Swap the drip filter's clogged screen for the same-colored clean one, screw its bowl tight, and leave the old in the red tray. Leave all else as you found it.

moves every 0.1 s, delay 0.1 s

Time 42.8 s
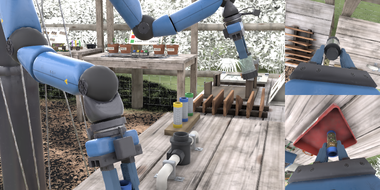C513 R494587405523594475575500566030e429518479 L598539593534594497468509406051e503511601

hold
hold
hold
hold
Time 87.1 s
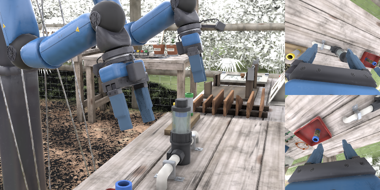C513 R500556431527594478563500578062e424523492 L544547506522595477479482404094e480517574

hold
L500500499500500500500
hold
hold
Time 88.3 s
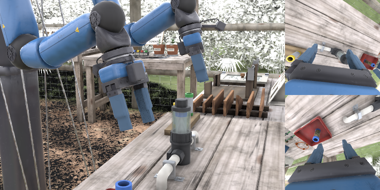C513 R500556431527594478563500578062e424523492 L546547507523594476480480404094e480518576

hold
hold
hold
hold
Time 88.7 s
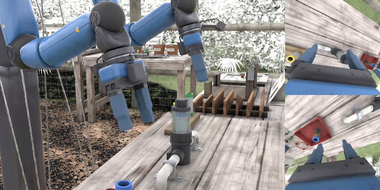C513 R500556431527594478563500578062e424523492 L546547507523594476480480404094e480518576

done
